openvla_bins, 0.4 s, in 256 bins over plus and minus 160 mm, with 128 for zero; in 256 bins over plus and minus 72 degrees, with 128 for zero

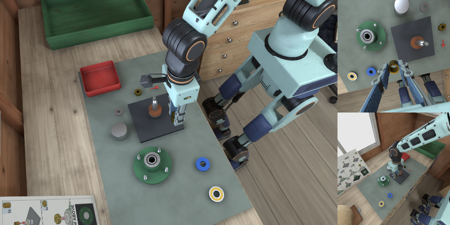R 22 7 673, -3 52 85, -36 -80 48, 27. Base. Camera 748, 3 -52 -85

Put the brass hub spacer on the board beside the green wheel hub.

141 173 168 128 128 128 34 128 128 128
